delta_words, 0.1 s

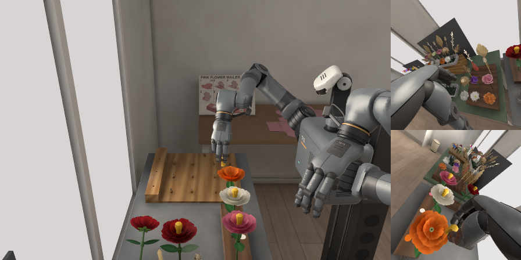R 103 609 1067, -1 100 1, -26 0 -96, 14, tips 17 31 123, 25 62 124, 6 61 125, -13 42 57. L 274 439 598, 0 100 0, 80 1 60, 96, tips 17 13 122, 29 -106 123, 6 -107 125, -18 -107 121. Base. Camera 910, 0 42 91, 100 1 0

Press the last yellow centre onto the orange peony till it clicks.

R right 2 down 2 near 6 tipaway 0 close 13t501510498i500496499m500495498r500500500 L away 1 B500500500
